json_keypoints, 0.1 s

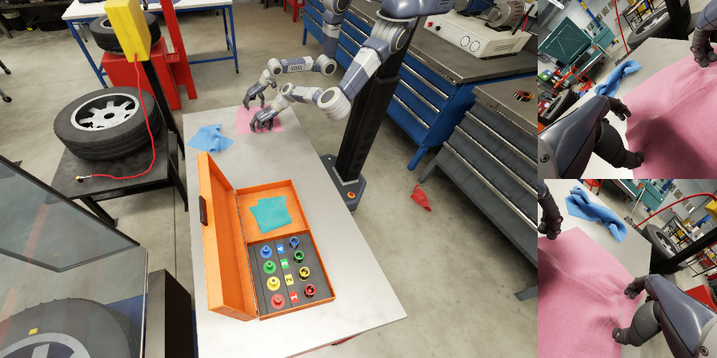R 496 -177 15, 2 0 -100, 100 -5 2, 63, tips 15 7 124, 24 86 125, 7 85 125, -10 40 66, -21 39 60. L 508 23 20, 13 -1 -99, -99 5 -13, 66, tips 16 -3 124, 23 -83 125, 7 -84 125, -10 -40 66, -21 -39 60. Base. Camera 720 992 817, -16 -61 -77, -97 26 -1
{"right": {"points": [493.7, -176.9, 135.3, 454.3, -174.5, 14.6, 537.5, -179.0, 16.1], "thumb": [14.7, 7.4, 124.0], "index": [23.6, 86.2, 125.3], "middle": [6.5, 85.4, 124.8], "ring": [-10.0, 40.2, 65.7], "little": [-21.5, 38.8, 60.0]}, "left": {"points": [492.3, 24.4, 138.9, 465.6, 25.6, 14.4, 550.3, 21.3, 25.6], "thumb": [15.9, -3.0, 123.6], "index": [23.4, -83.5, 125.2], "middle": [6.6, -83.7, 125.3], "ring": [-9.8, -40.4, 65.9], "little": [-21.0, -38.7, 59.6]}, "base": [0.0, 0.0, 0.000]}

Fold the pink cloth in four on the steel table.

{"right": {"points": [491.6, -176.8, 132.8, 445.5, -174.1, 12.1, 541.4, -179.2, 13.5], "thumb": [15.2, -0.6, 124.0], "index": [23.6, 91.3, 125.2], "middle": [6.0, 92.9, 125.8], "ring": [-10.1, 40.2, 65.4], "little": [-21.2, 38.8, 60.0]}, "left": {"points": [492.8, 23.8, 136.6, 458.9, 25.4, 12.1, 553.0, 20.1, 22.6], "thumb": [15.8, 3.5, 123.6], "index": [23.4, -88.1, 125.2], "middle": [6.6, -88.0, 125.3], "ring": [-9.9, -40.4, 65.7], "little": [-20.7, -38.6, 59.7]}, "base": [0.1, 0.1, 0.000]}
